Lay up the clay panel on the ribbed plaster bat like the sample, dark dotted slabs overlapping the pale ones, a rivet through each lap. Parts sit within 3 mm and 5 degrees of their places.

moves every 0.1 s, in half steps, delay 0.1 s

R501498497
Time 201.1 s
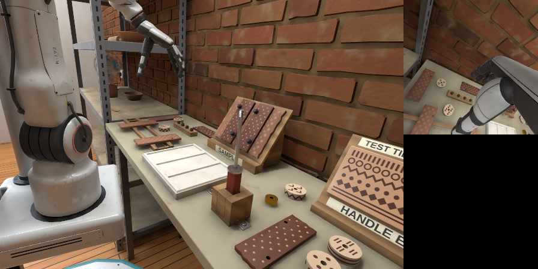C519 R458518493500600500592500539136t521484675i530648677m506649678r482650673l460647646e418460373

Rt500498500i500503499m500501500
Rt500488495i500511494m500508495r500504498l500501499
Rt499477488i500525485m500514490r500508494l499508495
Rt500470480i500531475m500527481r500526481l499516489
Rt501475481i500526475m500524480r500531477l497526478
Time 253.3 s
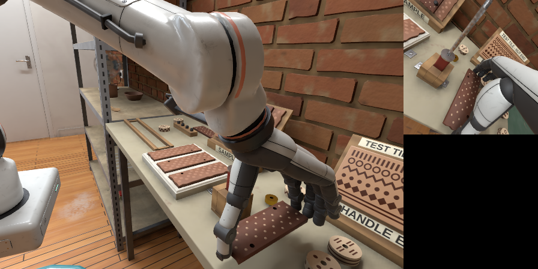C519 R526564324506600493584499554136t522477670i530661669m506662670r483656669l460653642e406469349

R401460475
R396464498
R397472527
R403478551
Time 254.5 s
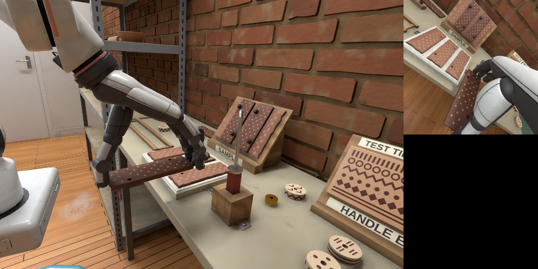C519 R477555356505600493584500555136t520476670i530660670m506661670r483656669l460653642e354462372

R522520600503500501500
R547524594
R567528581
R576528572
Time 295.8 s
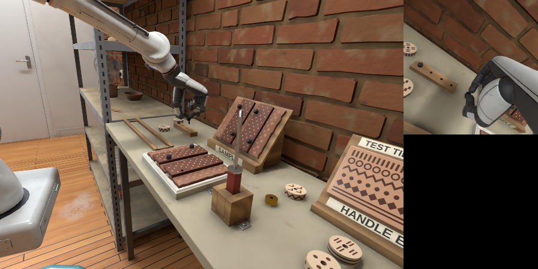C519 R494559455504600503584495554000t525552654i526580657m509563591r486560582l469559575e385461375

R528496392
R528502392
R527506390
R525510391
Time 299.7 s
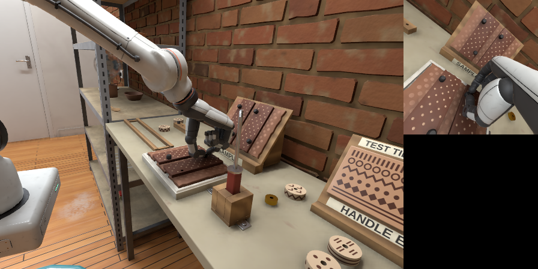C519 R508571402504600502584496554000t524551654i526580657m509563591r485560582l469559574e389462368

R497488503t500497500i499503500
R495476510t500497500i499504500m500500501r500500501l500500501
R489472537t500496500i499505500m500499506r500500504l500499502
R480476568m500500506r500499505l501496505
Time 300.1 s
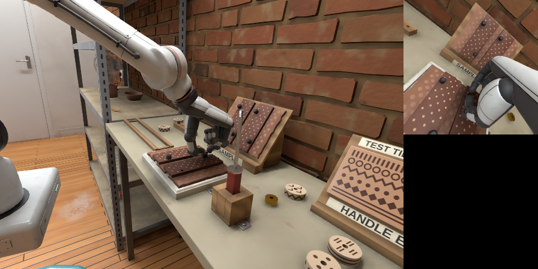C519 R507568404504600502584496554003t524548654i525584657m509563592r485560582l469559575e387461368

R474480588m500501506r500499506l501497505
R471484598i500501500m499502505r500500505l501499503
R468486601m499500503r500500503l501500502
R468486601m500500503r500500503l501500502
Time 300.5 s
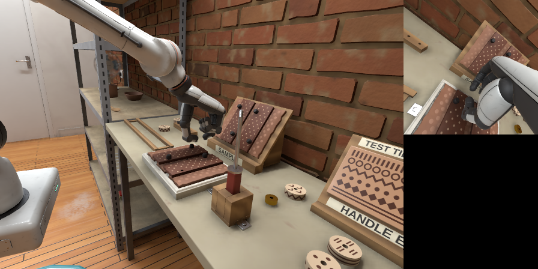C519 R502564424504600502584496554008t524546654i525587657m509564600r486559589l469556580e384461370

R468490603m500500503r500500503l501500502
R468494603m500500503r500500502l501500503
R468498603r500499502
R468500601m500499502l500500502
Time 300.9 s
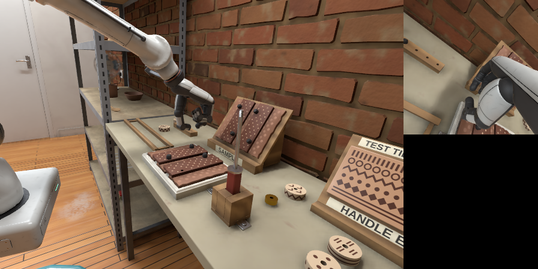C519 R494563449504600501584496554008t524546654i525587657m509563603r486558592l470555584e385461375

R466506604r500499501
R468508601r500499501
R470510600m500499501
R470512600
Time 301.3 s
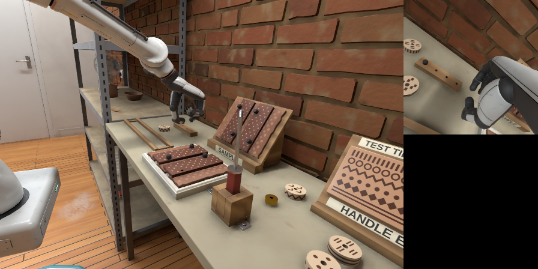C519 R488564469504600501584496554008t524546655i525587657m509562604r486557594l469555585e390463383

R468514601
R469514598
R472514589
R476512575
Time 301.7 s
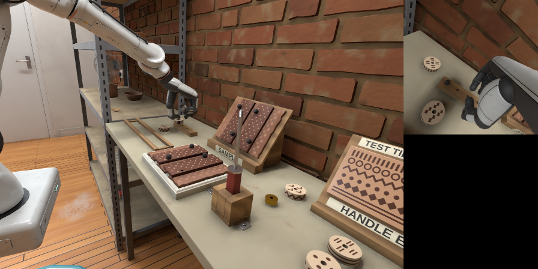C519 R482568491503600501584497554007t524546655i525587657m509562605r486557594l470555585e394467394

R482508554
R489504531
R495500512
hold
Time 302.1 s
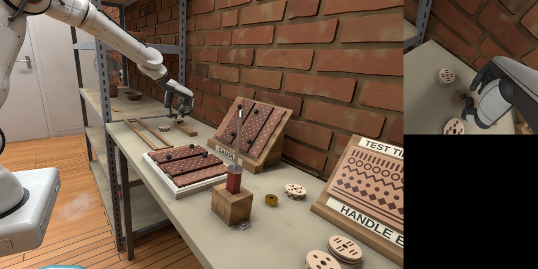C519 R478570501504600501584496554007t524546655i525587657m509562605r486557594l470555585e395470399

hold
hold
hold
hold
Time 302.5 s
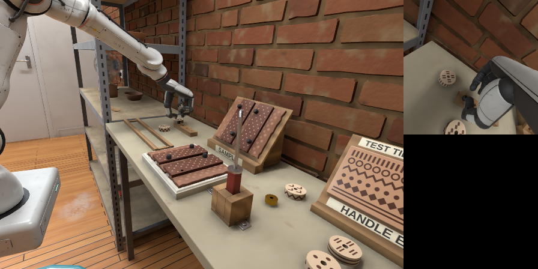C519 R478570502504600502584496554007t524546655i525587657m509562605r486557594l470555585e395470399

R499496496
hold
R501498496
hold
hold
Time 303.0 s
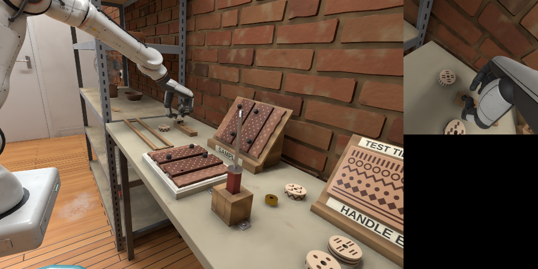C519 R478570501504600502584496554007t524546655i525587657m509562605r486557594l470555585e395469399

R497510499
R497524499
R499528498
R499518498
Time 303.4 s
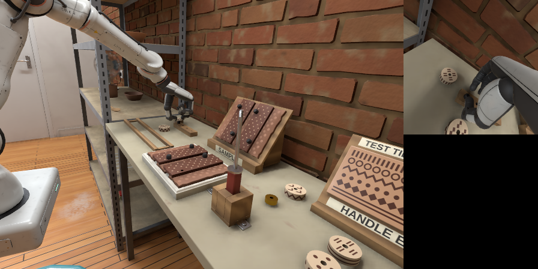C519 R478575501503600502584496554007t524546655i525587657m509562605r486557594l470555585e396470400

R499508498502500499500
hold
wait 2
Rt500505500i500495500
hold
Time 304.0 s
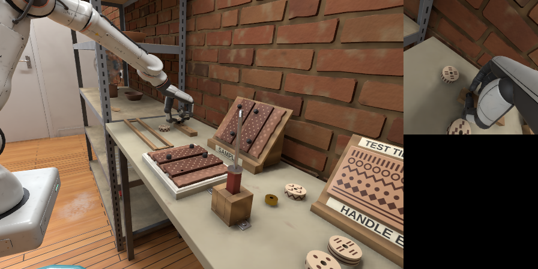C519 R478576502504600502584496554007t524546654i525587657m509561605r486557594l470555585e396470400

Ri500495500
Rt500503500i501495500
hold
Rt500498500i500499499
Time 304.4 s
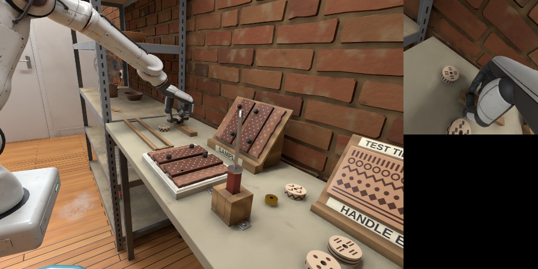C519 R478576502504600502584496554000t524551655i526582657m509561605r486557594l470555585e396470400

Rt500500499i500498498m500500499r500500498l501500499
Rt500502498i500497497m500500495r500500496l501501496
R499490496t501504499i501496499r500500496
R499478496m500500495r500500496l501501496
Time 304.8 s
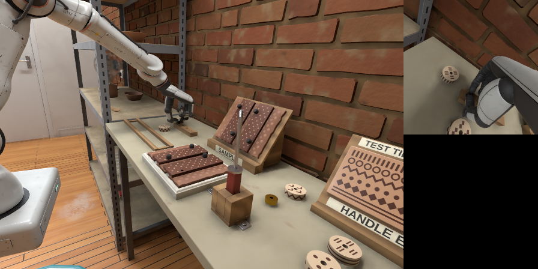C519 R478576501504600502584496554000t524551654i526580656m509562602r486557591l470556582e396470400

R500464494m500500495r500500496l501501497
R500456487r500500496l500501497
R503458463t500502499i500498499m500500496r500501496l500501497
R507468432m500501498
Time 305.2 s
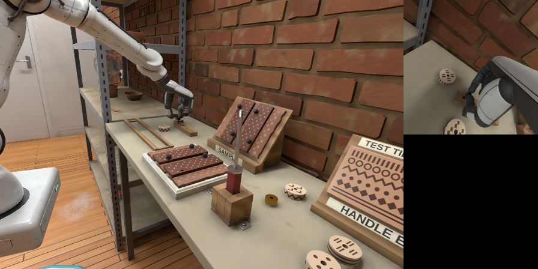C519 R478568500504600503584495554000t525551655i526580657m509562596r486557587l470557578e394468396

R511480404m500501500r500502499
R511488391l500500501
R511492387
R511492387
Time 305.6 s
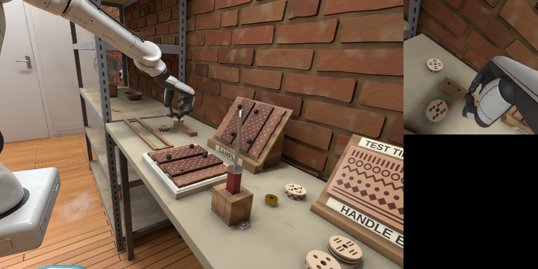C519 R481565479504600503584495554000t524551655i526580657m509562596r486559585l469558577e387463382

R511492387t500503499i500497499
R511492385i500496498m500500499l501500499
R511494387t500504498m500500498r499501498l501500498
R511494387m500500497r499501497
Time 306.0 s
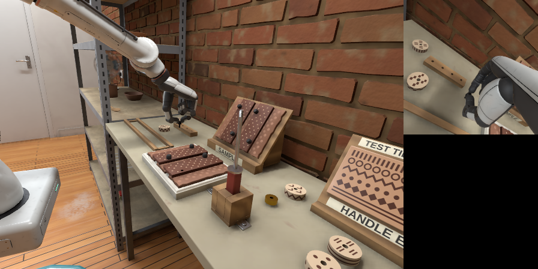C519 R483563455504600504584495554000t524551655i526580657m509562595r486559585l469558577e379460371

R511494387i501496498m500501498l500501498
R511496387m500501498
R513498386496500501500r500501499
R513498386
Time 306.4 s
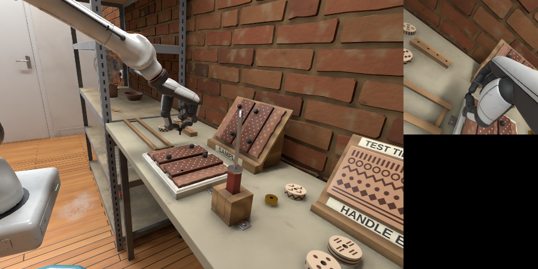C519 R486562431504600504584495554000t524551655i526580657m509563592r485560582l469559575e371460366

R511498387
R513498386
R513500384
R511500387
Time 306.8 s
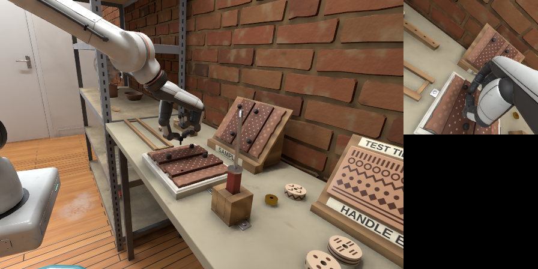C519 R489562404504600503584495554000t524551655i526580657m509563592r486560582l469559575e367460365

R511502391
R512504401
R511510423
R506520454
